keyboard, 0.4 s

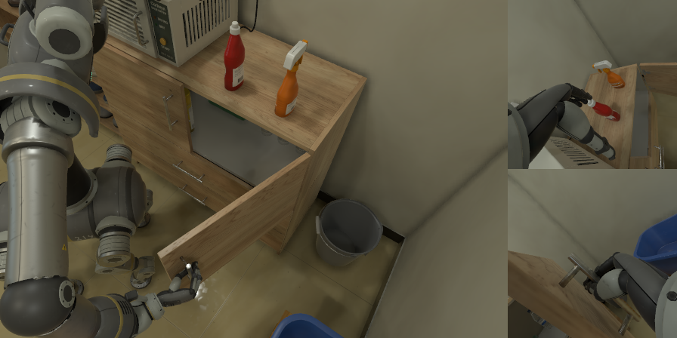R -107 839 283, 28 6 96, 96 0 -28, 0, tips 14 40 102, 18 44 106, 6 38 102, -9 38 99, -23 48 91. L -156 401 795, 0 100 0, -98 0 -20, 81, tips 13 10 103, 18 -89 104, 3 -90 105, -11 -90 102, -24 -88 86. Camera 1581, 5 81 58, 100 -6 0

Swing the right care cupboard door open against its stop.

R> d4 f1 s4 thumb -5 -33 24 index 3 25 14 middle 2 7 3 little 0 2 0
